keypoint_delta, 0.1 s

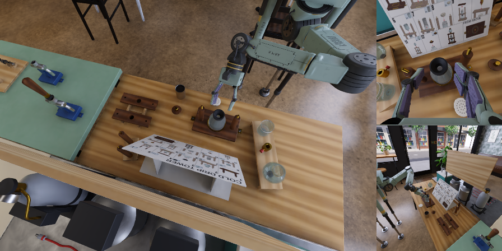R 125 690 390, -26 72 -64, -84 16 52, 68. Base. Camera 843, -3 92 39, 100 3 0

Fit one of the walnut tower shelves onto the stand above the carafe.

R498491501501511508519531541 B500500500
